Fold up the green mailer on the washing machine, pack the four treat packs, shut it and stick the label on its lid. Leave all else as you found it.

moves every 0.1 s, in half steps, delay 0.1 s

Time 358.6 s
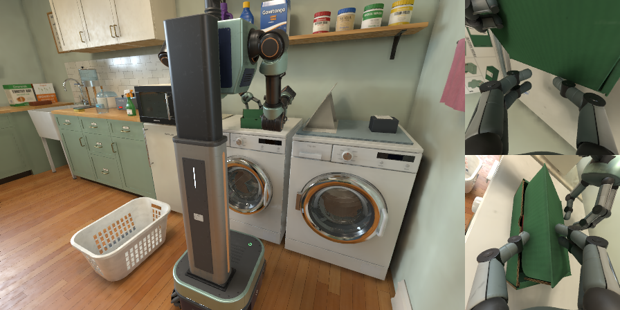C520 R548558606449556565527438574042t500471645i512527646m488533647e546549499 L542558639561578488427561530033t500525645i512475646m488475647e467520577

hold
hold
R497504497t500502500m500494499
R496506494t500501500m500498500 Lt500516502
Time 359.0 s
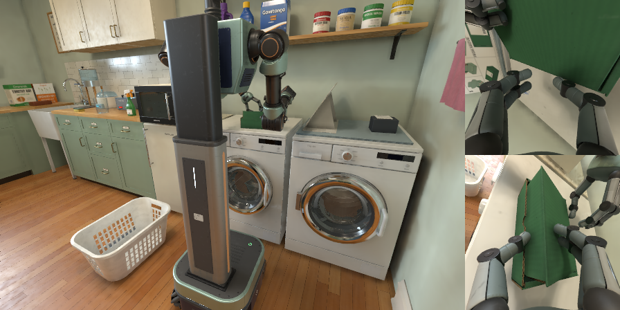C520 R547559606448558563528442576040t500472645i512526646m488532647e546549500 L542558639561578488427562530033t500525645i512475646m488475647e467520577

R494506492497498501500t500499500i500501500m500501500
R494506492 L495512496
R494506492496500501500t500496500i500502500m500499500 L496500499
R494506492496500501500t500496501i500501500m500497500 L497486501t500515503
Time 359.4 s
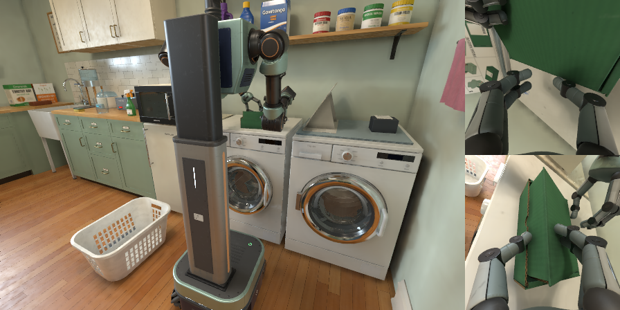C520 R547560605447558562528442577040t500475644i512526646m488537647e546549499 L542559639561578488427561530033t500526645i512475646m488475647e467520577

R493506489t500490501i500506500m500501500 L497474503t500510502
R493508489496498501500t500488501i500508500 L494468504t500504501
R492508491495498503500t500487501i500512500m500505499 L472476491508498503500t500493499
R494510492492498504500t500492500i500508500 L446488478517498506500t500489498
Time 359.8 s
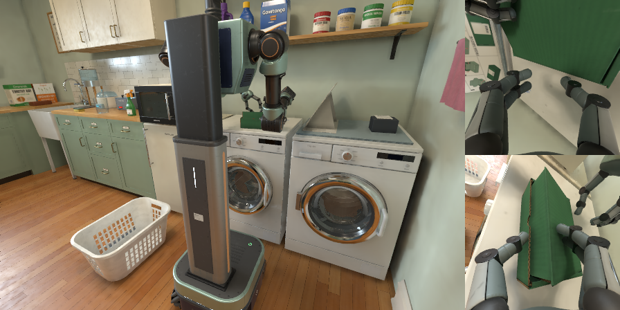C520 R546560603447559561528444578052t500467645i512531646m488541647e545549498 L541554640561579487427561530046t500539647i512475646m488475647e467519578

R495512490488500504500 L428496470521498507500t500490498
R494518492483500507500t500499500 L417496466523496508500t500494499
R496522494481500506500m500496500 L405498462527496509500
R497518497486500504500 L396498459530496510500
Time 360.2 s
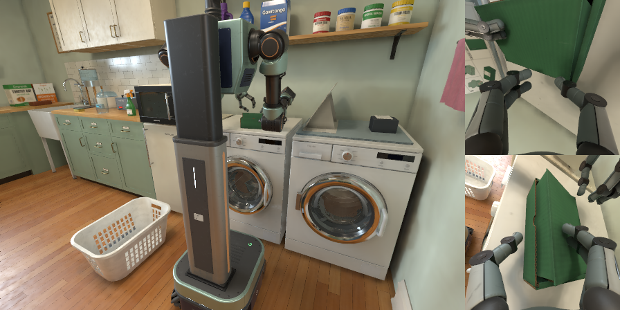C520 R545563602445561557529450582066t500459645i512539646m488547646e546549499 L527553634557582501423553536036t500528645i512475646m488475647e461533567

R496510499493500502500m500495501 L391498455532494513500t500499500
R496508499m500495501 L389498454532494513500
R496504499m500495501 L391500455532496511500
R498486499m500494500 L386500456532496511500
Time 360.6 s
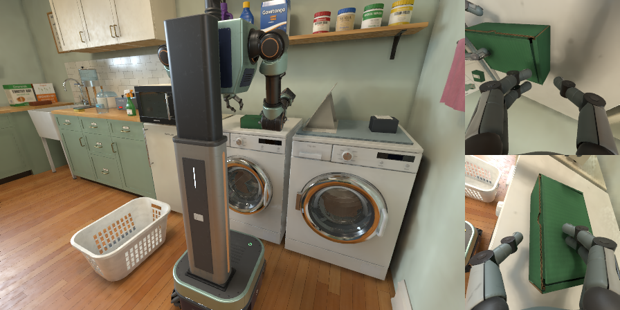C520 R545566601444563553530456584066t500459645i512539646m488546646e546549500 L504553626549584523418537543034t500526645i512475646m488475647e448546551

R498464499m500494500 L390498457532496513500
R498452499m500497500 L398500460530494512500
R498454499m500498500 L405500462527494509500
R498472499m500499500 L415498465525496508500
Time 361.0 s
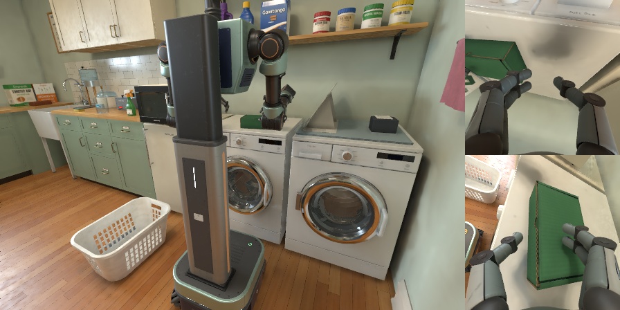C520 R545560602444564553530456585063t500459645i512539646m488540647e546548502 L479553617541580545413518547034t500526645i512475646m488475647e422552535

L426498469523498508500
R501498498 L458500480
hold
L502498501
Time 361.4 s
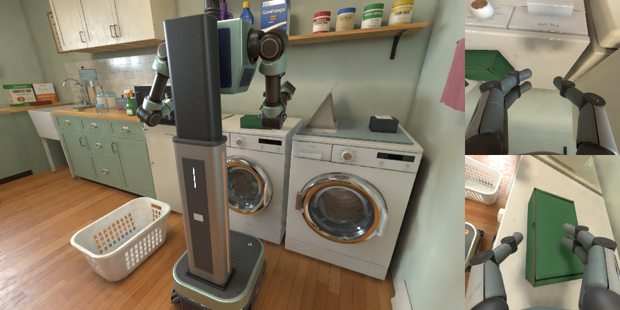C520 R544556602444564553530456585063t500459645i512539646m488540647e547547503 L464552611536574557412507547034t500526645i512475646m488475647e390542529

hold
hold
hold
hold
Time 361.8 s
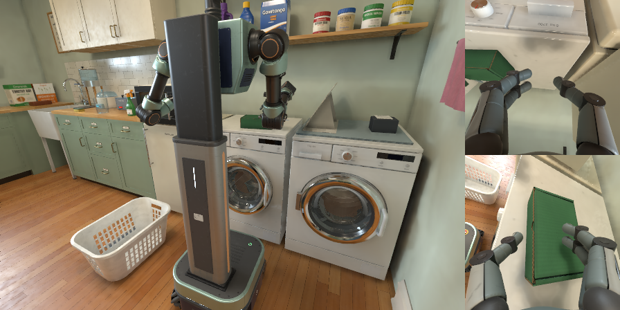C520 R545556602444564553530456585063t500459645i512539646m488540647e547547503 L465553611536574556412507547034t500526645i512475646m488475647e390542529

R499498496
hold
hold
hold
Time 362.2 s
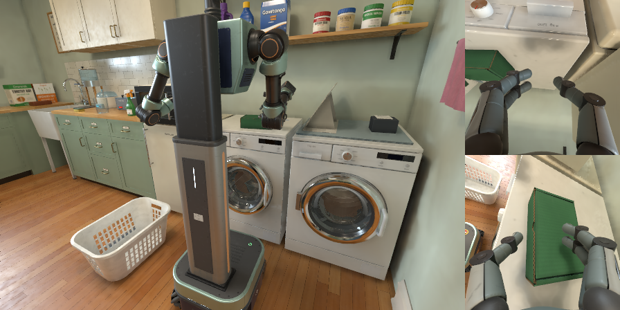C520 R545556601444564553530456585063t500459645i512539646m488540647e547547503 L464553611536574556412507547034t500526645i512475646m488475647e390542529

R528498478491514497500t500494500i500506500m500505500 L499498497502500501500
R561500455479530493500
R582496439472544491500
R591492429470552490500
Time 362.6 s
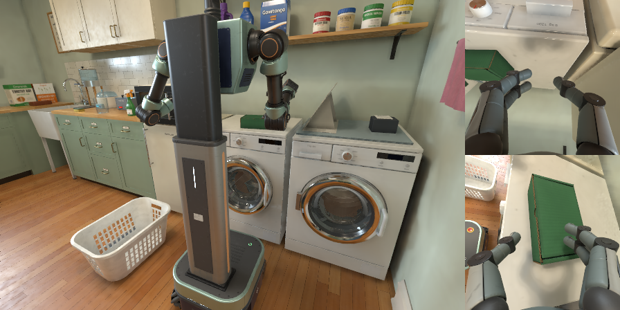C520 R554557595454571554542464583071t500455645i512543646m488543647e550548499 L464553612536574557412507547034t500526645i512475646m488475647e390542529

R591490423472556491500
R588488420473560493500
R580486417475564494500
R577486414477566494500
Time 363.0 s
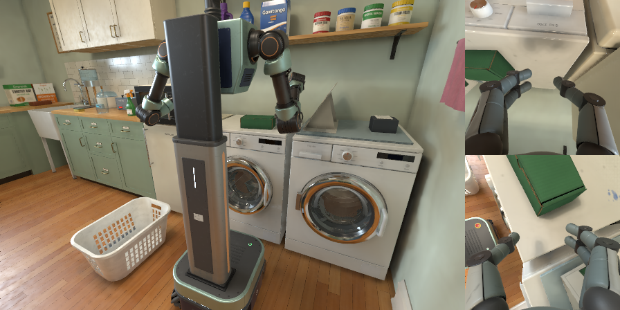C520 R574555579482584551573476565073t500454645i512545646m488544647e561549487 L464552611536574557412507547034t500526645i512475646m488475647e390542529

R573488415478568497500
R570494416479568499500
R567500419481568500500
R565502425481566500500
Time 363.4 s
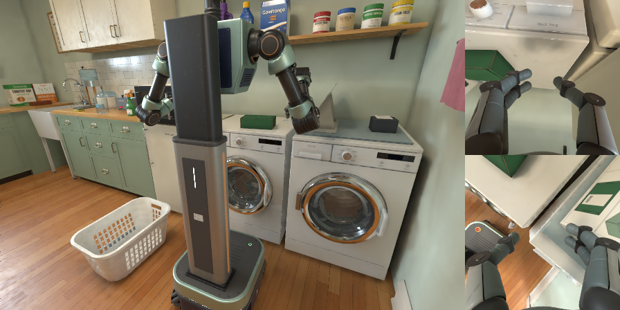C520 R590553560507592539595482524073t500454645i512545646m488544647e575545474 L464552611536574557412507547034t500526645i512475646m488475647e390542529

R566502427483568501500
R569504432485568501500
R575510434485570501500
R579512440485568501500
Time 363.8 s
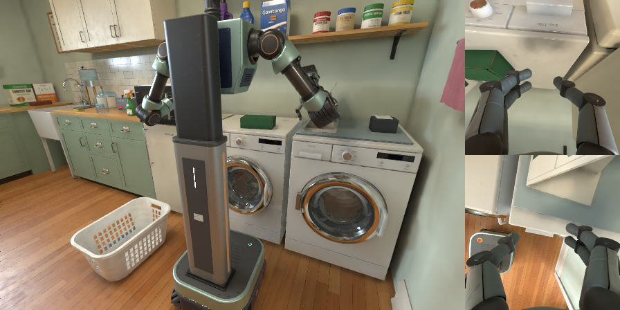C520 R606554544522596519596483476073t500454645i512545646m488544647e589535463 L464552611536574557412507547034t500526645i512475646m488475647e390542529

R582510443487568502500
R584506444489570503500
R585502446489570501500
R583500447491568501500
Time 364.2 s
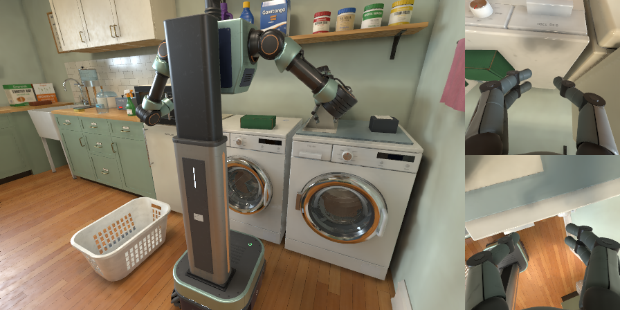C520 R625557532524597497571480433073t500454645i512545646m488544647e599524458 L464552611536574557412507547034t500526645i512475646m488475647e390542529

R583500447493568502500
R587498447495570503500
R581496447497568501500
R580492444499570502500
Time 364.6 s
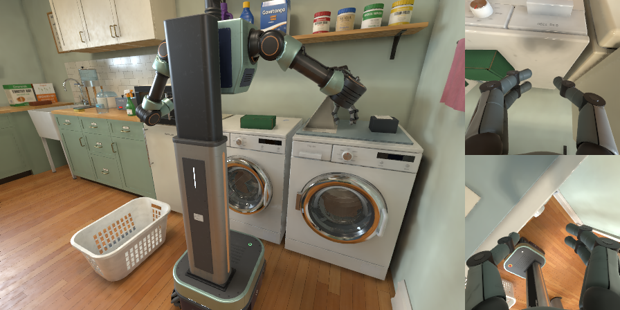C520 R643557520516597481529477407073t500454645i512545646m488544647e605515458 L464552611536574557412507547034t500526645i512475646m488475647e390542529

R573492446501568503500
R571492444501570503500
R563492445503568505500
R556492445504566506500
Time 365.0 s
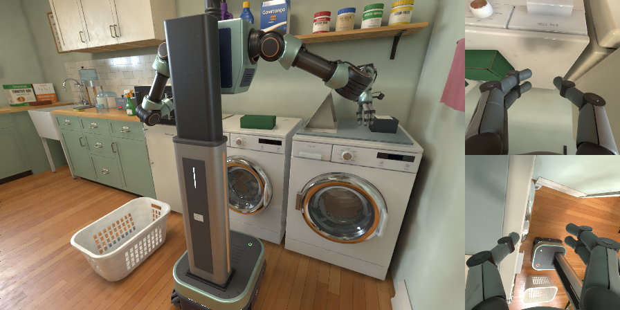C520 R660556508501597477478478405073t500454645i512545646m488544647e610508458 L465552611536574557412507547034t500526645i512475646m488475647e390542529

R549492447506564506500
R539494452506556506500
R520496471503532503500
R504496489500512500500
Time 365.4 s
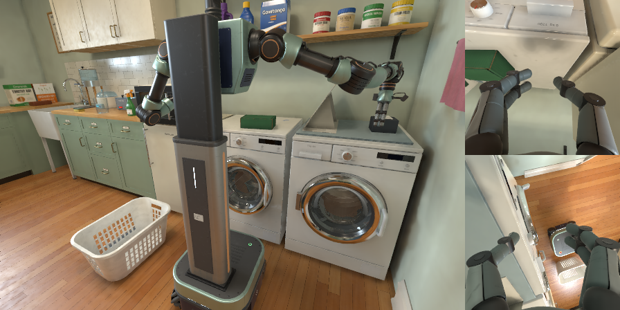C520 R670555497487598484440479423073t500454645i512545646m488544647e612503460 L465552611536574557412506547034t500526645i512475646m488475647e390542529

hold
hold
R498498499
hold
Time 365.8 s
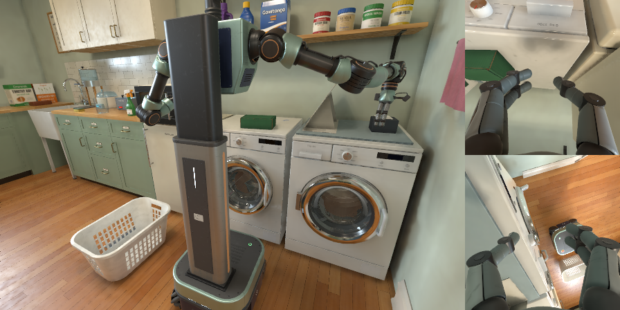C520 R670555497487598484438479424073t500454645i512545646m488544647e613502460 L464552611536574557412507547034t500526645i512475646m488475647e390542529

R498494499 L499494497
R496480499e500484500 L498482499e506488500
R496464499e500466500 L498466499e506470500
R497450497e500456500 L496452499e501458504
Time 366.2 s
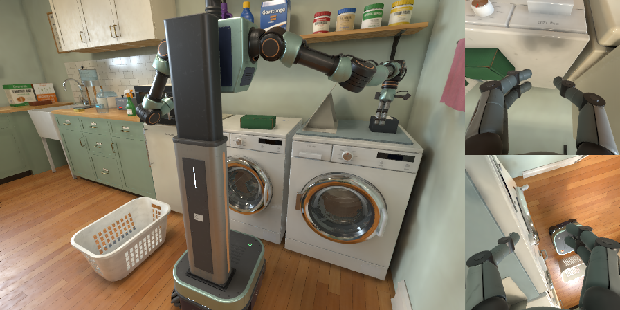C520 R670552497487598484438479424073t500454645i512545646m488544647e613501460 L465550611536574557412506547034t500526645i512475646m488475647e390541529

R496448499e502456501 L496448499e499458510
R496450499e500458500 L496452499e499458508
R498458499e499462502 L496460499e502460501
R498462499e499462502 L498464499e503462497
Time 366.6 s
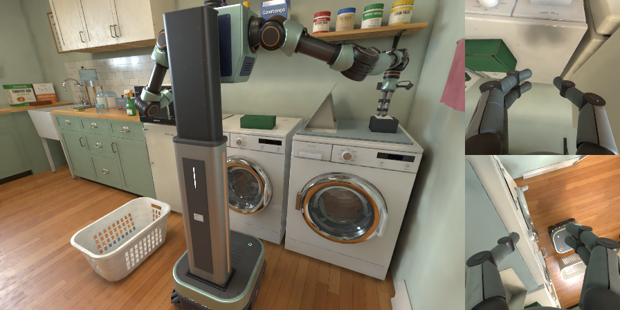C520 R670542497487598484438479424073t500454645i512545646m488544647e613491460 L465539611536574557412506547034t500526645i512475646m488475647e390532530

R496462499e499462502 L498464499e506462496
R497472497e497468501 L496474499e506466489
Le505482491
hold
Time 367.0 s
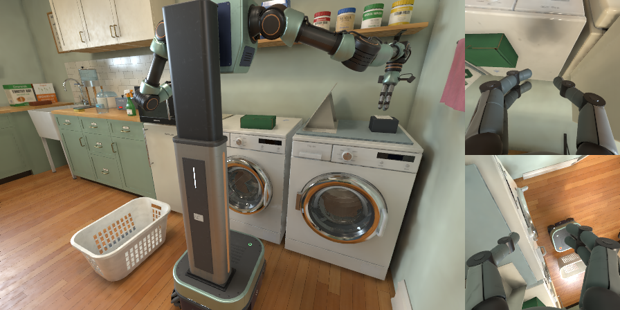C520 R670536497487598484438479424073t500454645i512545646m488544647e613483460 L465533611536574557412506547034t500526645i512475646m488475647e391524529

hold
L498496499
hold
B500499501
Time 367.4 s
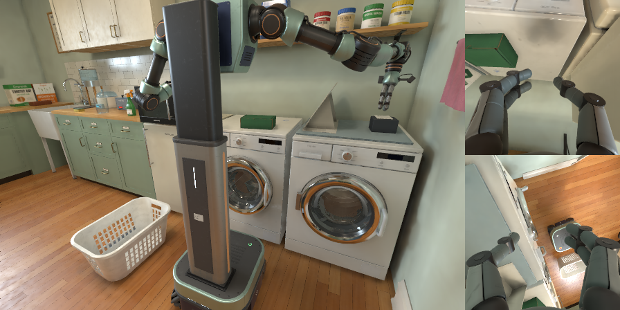C520 R670536497487598484439479424073t500454645i512545646m488544647e613483460 L465533611536574557412506547034t500526645i512475646m488475647e391523529

R496496499 B499494504
B497487510
B495478518
B494469524
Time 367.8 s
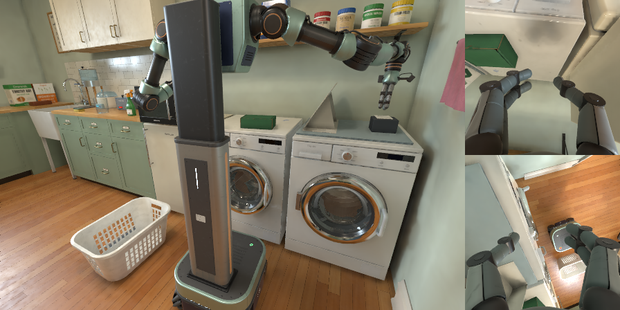C520 R672535499487598483440479423073t500454645i512545646m488544647e615483461 L464533609535574558411507545034t500526645i512475646m488475647e392523526

B493461530
B492454535
B491448541
B491443545
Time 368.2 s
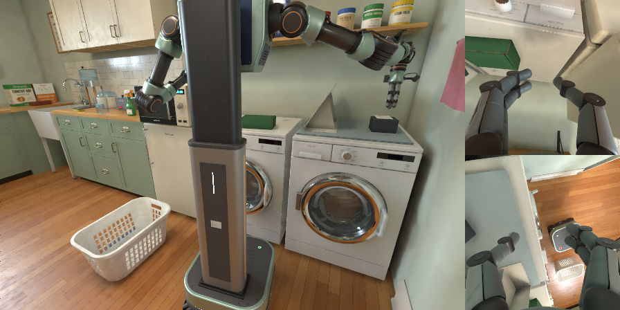C520 R685535507489598482448479417073t500454645i512545646m488544647e630483464 L468533597529574561407507536034t500526645i512475646m488475647e402523509

B490439549
B490436551
B489433553
B489432553
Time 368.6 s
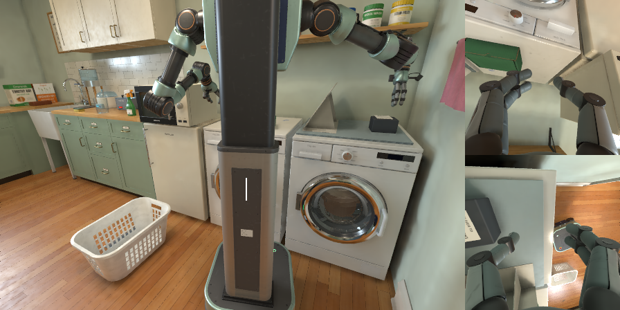C520 R702536524492598481461479410073t500454645i512545646m488544647e654483472 L474533579520574565403507522034t500526645i512475646m488475647e422523483

B489432554
B490432554
B490433553
B490437549
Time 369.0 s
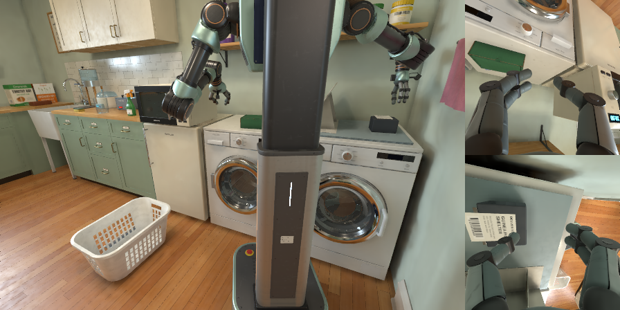C520 R718536544495598480476479405073t500454645i512545646m488544647e679483485 L484533561509574567400507506034t500526645i512475646m488475647e448523458

B490440547
B491447542
B492452538
B493459533
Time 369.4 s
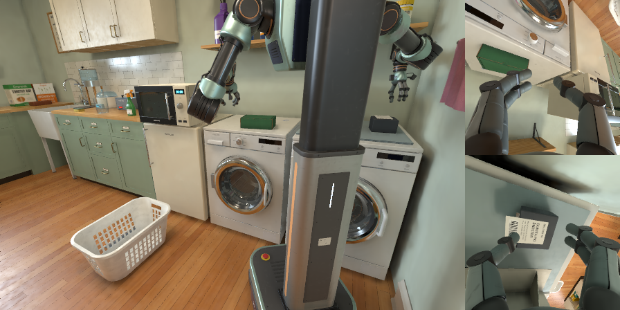C520 R730536563497598479490479403073t500454645i512545646m488544647e699483500 L496533548499574568401506492034t500526645i512475646m488475647e474523440

B494467527
B495475521
B496482514
B498491507
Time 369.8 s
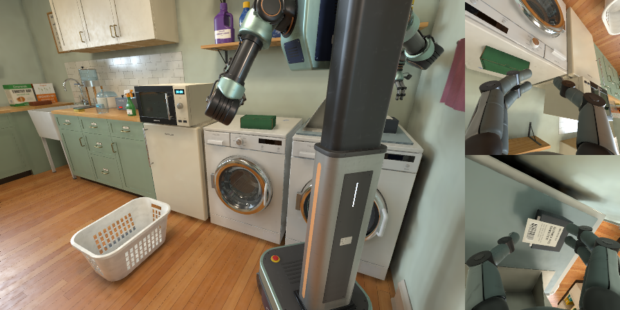C520 R734536575499598479497479402073t500454645i512545646m488544647e710483510 L502533541494574567401506484034t500526645i512475646m488475647e490523431

hold
hold
hold
hold
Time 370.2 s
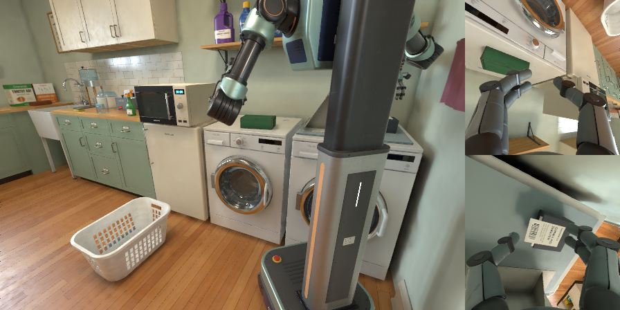C520 R734536576499598479498479402073t500454645i512545646m488544647e711483512 L502533541494574567402507483034t500526645i512475646m488475647e493523430

hold
hold
hold
hold
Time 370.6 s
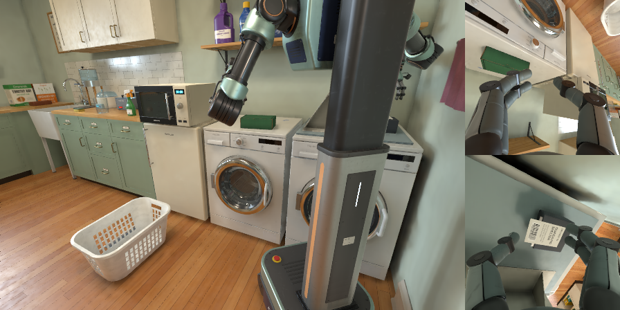C520 R734536576499598479498479402073t500454645i512545646m488544647e711483512 L502533541494574567402506484034t500526645i512475646m488475647e493523430

hold
R486538497494500500500
R478580497487500500500
R473596497485500499500
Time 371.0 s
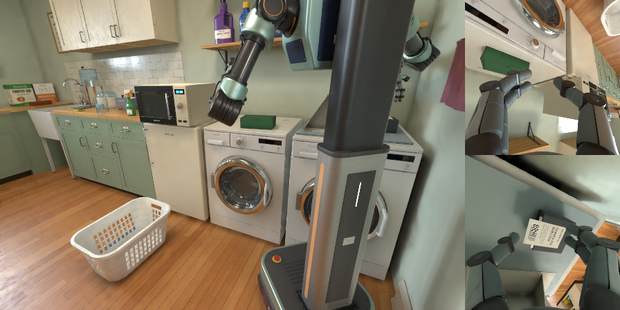C520 R732542575499597476498476403073t500454645i512545646m488544647e710485513 L502533540494574567402507483034t500526645i512475646m488475647e493523430

R475590498485500499500
R476572490490500499500
R477550482492498499500
R484524473
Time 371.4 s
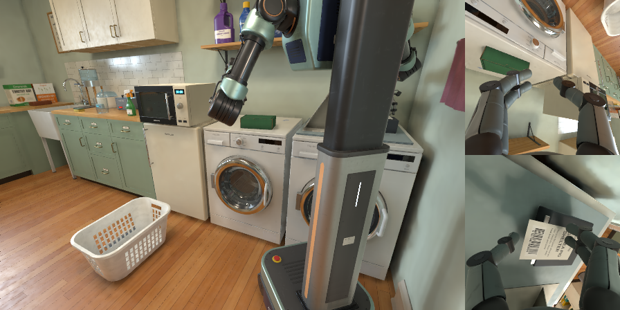C520 R727560574499594467498467406073t500454645i512545646m488544647e699495520 L502533541494574567402507483034t500526645i512475646m488475647e494523430

R489506471t500501500i500499500
R492498480t500505500i500496500m500497500
R496494494t500509500i500493500m500494500
R497494503t500512500i500491500m500491500
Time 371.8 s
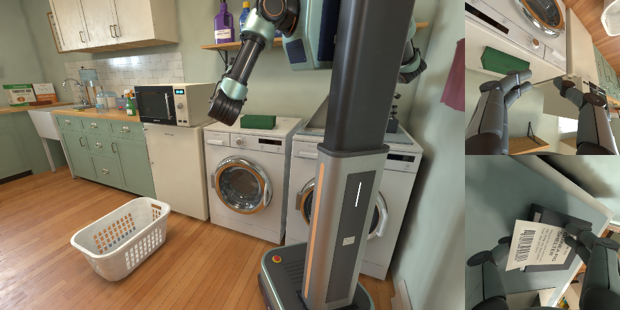C520 R725562570500594466498466406070t500456645i512543646m488543647e701497515 L502533540494574567402506484034t500526645i512475646m488475647e493523430

R498496506t500502500i500497500m500497500
R498494506t500501500i500498500m500498500
R499494504t500501500i500497500m500496500
R499494502t500504500i500498500m500498500
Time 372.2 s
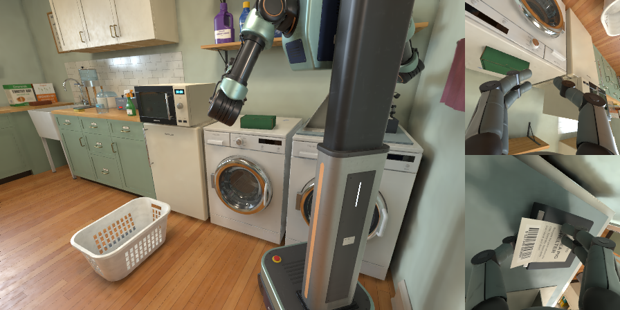C520 R725561572499594466498466406058t500462645i512537646m488538647e700497517 L502533541494574567402507483034t500526645i512475646m488475647e494523430

R499494502t500508499i500495500m500495499
R499494502t500500501i500500501m500499500
R499496504t500503500i500497500m500496500
R499496504t500502500i500497500
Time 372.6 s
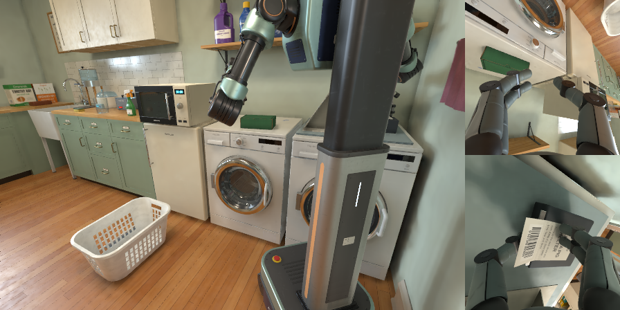C520 R725561573499594466498466406051t500467645i512535647m488535646e699497518 L502533541494574567402506483034t500526645i512475646m488475647e493523430

R499494504t500505500i500495500m500495500
R497494501t500504500i500495500m500495500
R497494501t500504500i500495500m500495500
R499494502t500504500i500495500m500495500
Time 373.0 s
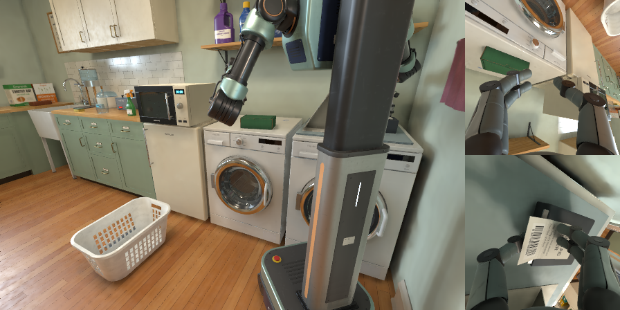C520 R725560574499594466498466406042t500471645i512530646m488530646e698497519 L502533541494574567402507483034t500526645i512475646m488475647e493523430

R499494504t500504500i500495500m500495500
R499496504t500504500i500495500m500495500
R499496504t500504500i500495500m500495500
R499494502t500504500i500495500m500495500
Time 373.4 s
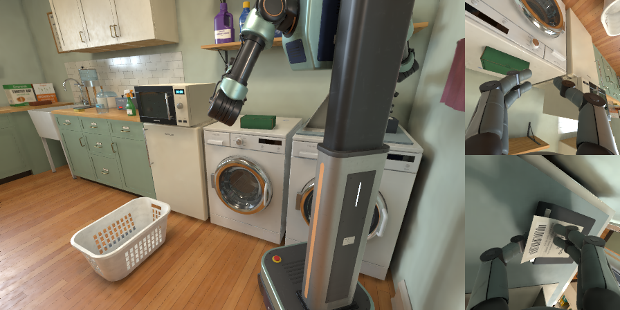C520 R725560575499594466498466406031t500476645i512524646m488524646e697496521 L502533541494574567402506483034t500526645i512475646m488475647e493523430

R499494502t500504500i500495500m500495500
R499494502t500504500i500495500m500495500
R497494503t500504500i500495500m500495500
R497494503t500504500i500495500m500495500
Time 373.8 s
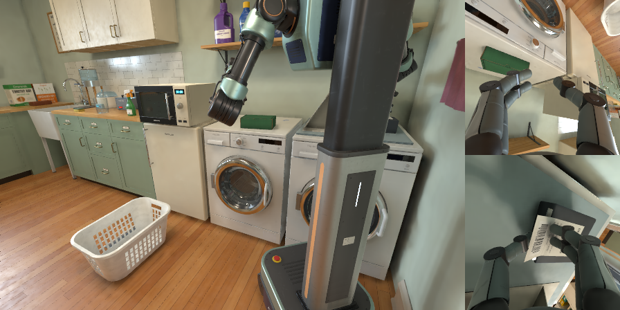C520 R725559576499594466498466406021t500480645i512518646m488519646e696496522 L502533541494574567402507483034t500526645i512475646m488475647e493523430

R499496502t500504500i500495500m500495500
R499496502t500504500i500495500m500495500
R499494504t500504500i500499500m500495500
R499494504t500504500i500500499m500495500
